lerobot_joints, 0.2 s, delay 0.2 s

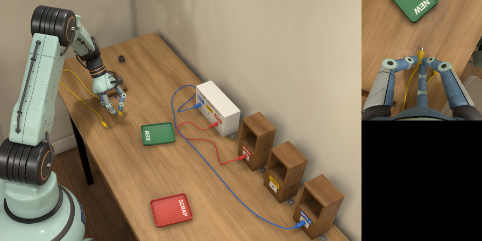R joints -51 40 98 148 -62 74, 339 294 51, 11 -48 -87, -99 -2 -12, 4, tips 0 -17 145, 6 4 146, -4 5 142. Torso joints 289. Base. Camera -18 -844 1155, 35 62 -71, 87 -49 -1
{"j1.pos": -51.4, "j2.pos": 39.8, "j3.pos": 97.9, "j4.pos": 147.9, "j5.pos": -61.9, "j6.pos": 74.0, "grip.pos": 3, "thumb_x.pos": 0.0, "thumb_y.pos": -17.4, "thumb_z.pos": 145.0, "index_x.pos": 5.7, "index_y.pos": 4.0, "index_z.pos": 146.2, "middle_x.pos": -3.7, "middle_y.pos": 4.7, "middle_z.pos": 142.2, "t1.pos": 289.5, "forward.pos": 0.0, "left.pos": 0.0, "turn_left.pos": 0.0}

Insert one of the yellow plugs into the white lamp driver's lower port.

{"j1.pos": -46.5, "j2.pos": 33.3, "j3.pos": 104.3, "j4.pos": 136.4, "j5.pos": -51.9, "j6.pos": 63.2, "grip.pos": 16, "thumb_x.pos": 0.0, "thumb_y.pos": 8.3, "thumb_z.pos": 130.3, "index_x.pos": -25.1, "index_y.pos": -15.1, "index_z.pos": 115.3, "middle_x.pos": 20.2, "middle_y.pos": -11.4, "middle_z.pos": 120.3, "t1.pos": 289.6, "forward.pos": 0.0, "left.pos": 0.0, "turn_left.pos": 0.0}
